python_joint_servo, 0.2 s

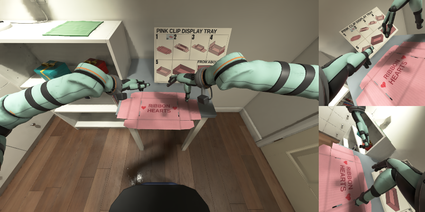R joints 92 70 -69 124 80 -55 57, 511 -75 953, 15 14 -98, 69 69 21, 81, tips 12 -10 103, 18 89 104, 3 90 105. L joints 70 63 -45 125 80 -77 83, 508 87 929, 1 -29 -96, -93 35 -12, 0, tips 54 -80 67, 19 -67 88, 4 -71 94. Torso joints 161. Base. Head 0 39. Camera 200 0 1266, 61 0 -80, 0 -100 0
right.servo_j([1.605, 1.227, -1.196, 2.167, 1.402, -0.964, 0.991])
right.gripper.move(0.081)
right.move_thumb(0.012, -0.010, 0.103)
right.move_index(0.018, 0.089, 0.104)
right.move_middle(0.003, 0.090, 0.105)
left.servo_j([1.216, 1.092, -0.788, 2.187, 1.394, -1.345, 1.448])
left.gripper.move(0.000)
left.move_thumb(0.054, -0.080, 0.067)
left.move_index(0.019, -0.067, 0.088)
left.move_middle(0.004, -0.071, 0.094)
torso.move(0.161)
base.move(0.000, 0.000, 0.000)
head.move(0.001, 0.681)

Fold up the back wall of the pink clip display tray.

right.servo_j([1.606, 1.227, -1.197, 2.167, 1.402, -0.965, 0.992])
right.gripper.move(0.080)
right.move_thumb(0.013, -0.010, 0.103)
right.move_middle(0.004, 0.090, 0.105)
left.servo_j([1.258, 1.042, -0.823, 2.166, 1.339, -1.446, 1.667])
